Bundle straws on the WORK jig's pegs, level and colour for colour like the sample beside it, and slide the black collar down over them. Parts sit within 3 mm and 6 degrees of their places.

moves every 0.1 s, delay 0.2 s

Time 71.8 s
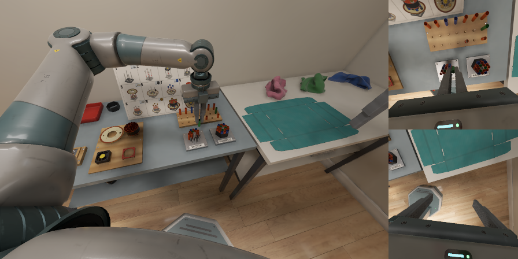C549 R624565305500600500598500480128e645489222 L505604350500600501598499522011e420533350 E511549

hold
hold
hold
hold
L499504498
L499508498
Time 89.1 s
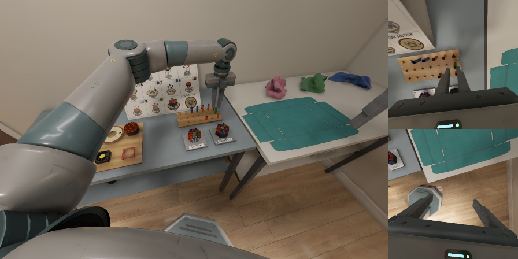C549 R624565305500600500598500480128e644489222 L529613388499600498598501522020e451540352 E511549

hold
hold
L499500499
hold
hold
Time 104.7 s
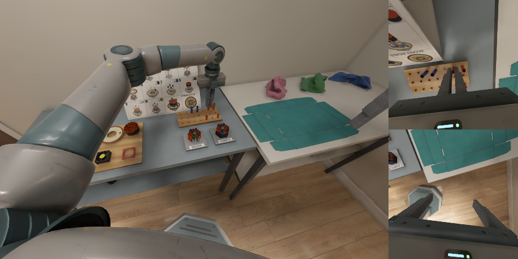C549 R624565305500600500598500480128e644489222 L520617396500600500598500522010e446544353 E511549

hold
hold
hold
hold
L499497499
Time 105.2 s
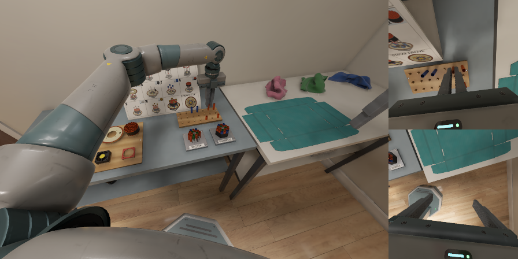C549 R624565305500600500598500480128e644489222 L520616396500600500598500522010e446543353 E511549

hold
hold
L499497499
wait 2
L499499499500500500497
L499499499500500500505
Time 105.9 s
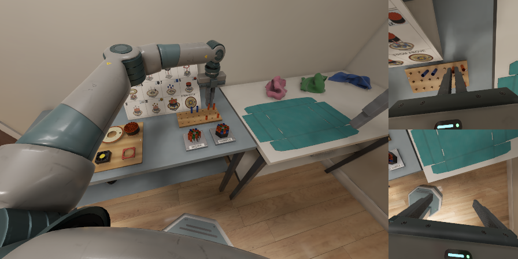C549 R624565305500600500598500480128e644489222 L521615396500600500598500522010e446543353 E511549

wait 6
L498494499
L498486499
L498474497
L497467491
L493468476
L488475460
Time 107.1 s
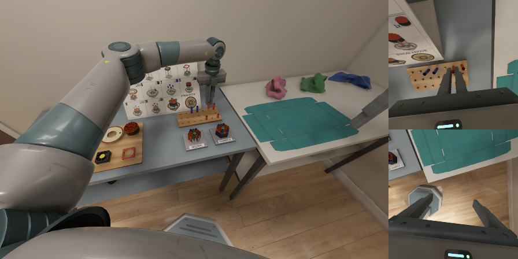C549 R624565305500600500598500480128e644489222 L520611396500600500598500522011e446541353 E511549

L485486448
L483493443
L483498440e471493497
L483500440e472493496
L483501439
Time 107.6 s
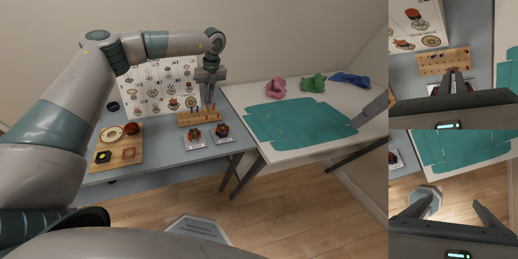C549 R624565305500600500598500480128e644489222 L516602380500600501598500521011e435534352 E511549

L482502440
L483504441
L484506446
L487508457
L491508469
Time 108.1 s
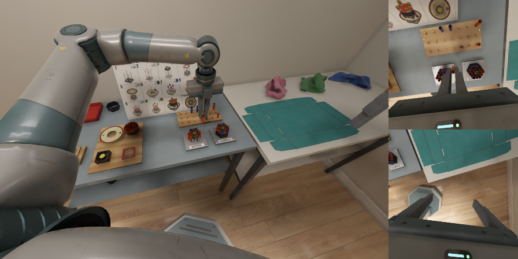C549 R624565305500600500598500480128e644489222 L509603355500600501598500521011e424531351 E511549

L495506483
L498503492
hold
hold
hold
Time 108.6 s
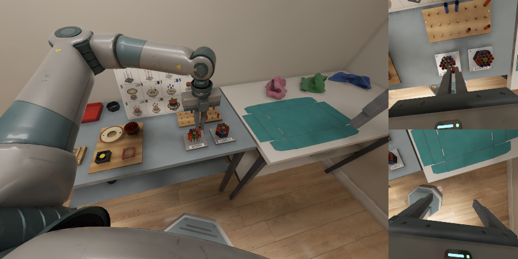C549 R624565305500600500598500480128e644489222 L505606343500600500598500522011e421532350 E511549

L499504499
L499509499e501503501
L498513500
L498514501
L498514501
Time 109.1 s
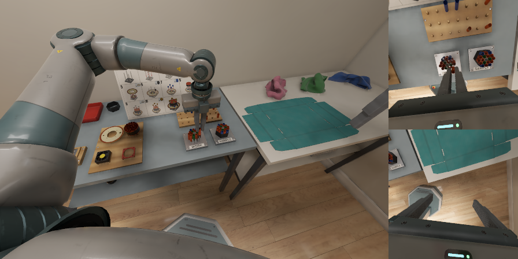C549 R624565305500600500598500480128e644489222 L505608343500600500598500522011e421533351 E511549

L498513500
L498511500
L498509499500500500510
L499505499500500500509
L499502499
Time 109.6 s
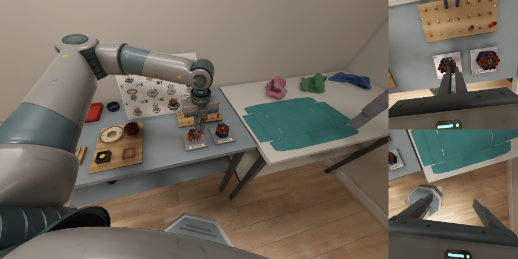C549 R624565305500600500598500480128e644489222 L505614344500600500598500522013e421537351 E511549

hold
hold
hold
hold
L498493503
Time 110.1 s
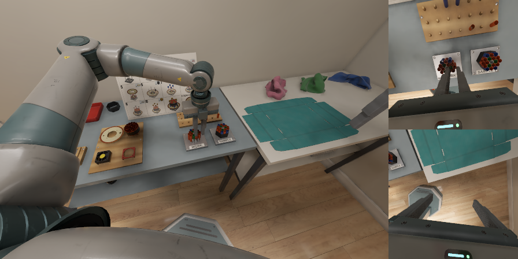C549 R624565305500600500598500480128e644489222 L505615343500600500598500522020e421538351 E511549

L497487509
L494483524
L491484539
L489488552
L488492557
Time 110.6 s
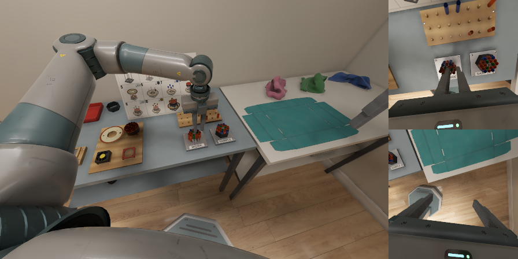C549 R624565305500600500598500480128e644489222 L504611348500600500598500521020e420536351 E511549

L488496559e499502500
L487498559e500502500
L487501559
L487504557
L489511548
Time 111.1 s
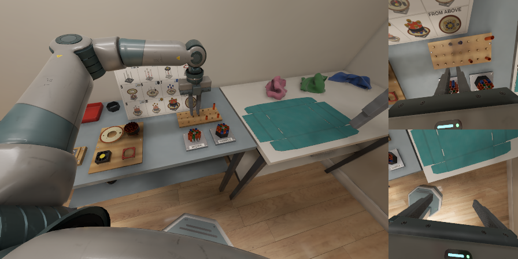C549 R624565305500600500598500480128e644489222 L500608373500600499598500521020e418536350 E511549

L491517537
L495520521
L497519509
L499512502
hold
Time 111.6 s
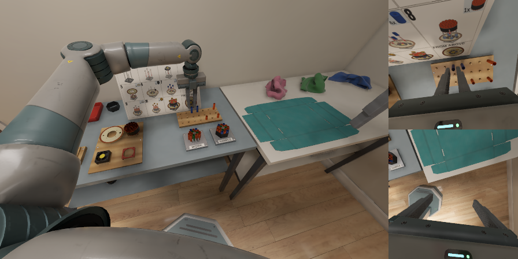C549 R624565305500600500598500480128e644489222 L496614390500600499598500521020e421541351 E511549

hold
hold
L499499499500500500488
hold
hold
hold
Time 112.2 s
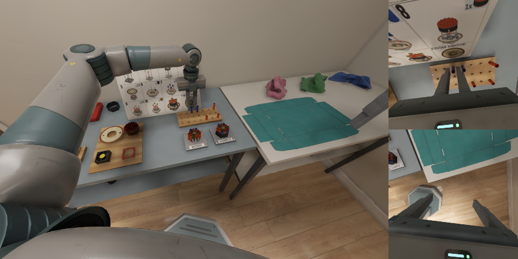C549 R624565305500600500598500480128e644489222 L496616391500600500598500521010e421542352 E511549

hold
L499498499
L499497499500500499497
L499497499500500499505
L499497499
hold
L499498499
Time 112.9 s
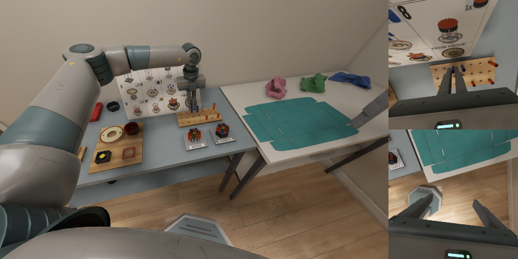C549 R624565305500600500598500480128e644489222 L497616391500600500598500521011e421542352 E511549

hold
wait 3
L499492499
L499484499
L499472497
L499466491
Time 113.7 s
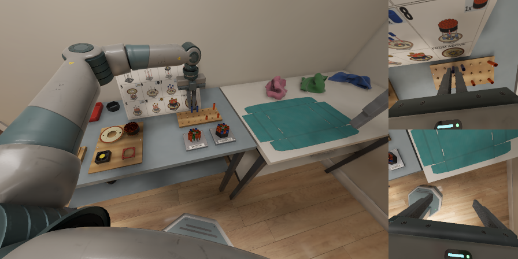C549 R624565305500600500598500480128e644489222 L497614390500600500598500521011e420542351 E511549

L500467473
L501475453e486481494
L501486438
L501494432
L501499429
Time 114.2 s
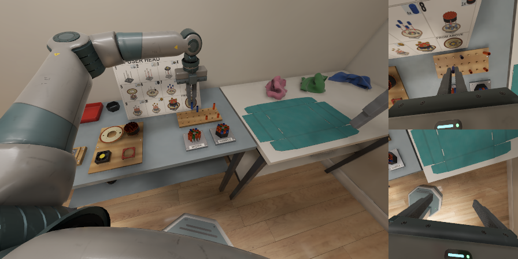C549 R624565305500600500598500480128e644489222 L497603381501600501598499522011e418535350 E511549

L502502429
L502504430
L502506433e502497500
L502508445e505498501
L501509460
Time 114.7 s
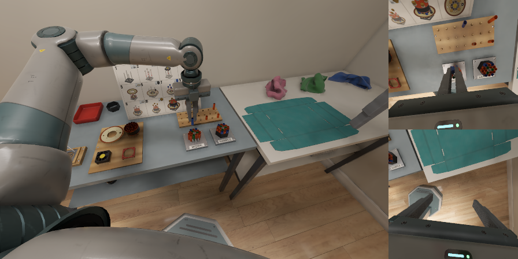C549 R624565305500600500598500480128e645489222 L498603351500600501598499522011e412532348 E511549

L500508477
hold
hold
hold
hold
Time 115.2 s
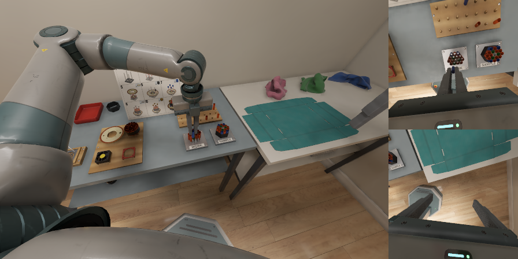C549 R624565305500600500598500480128e645489222 L498606338500600500598500522011e414532349 E511549

L499503500
L499508500
L499512500
L499514501
L499514501
L499513500
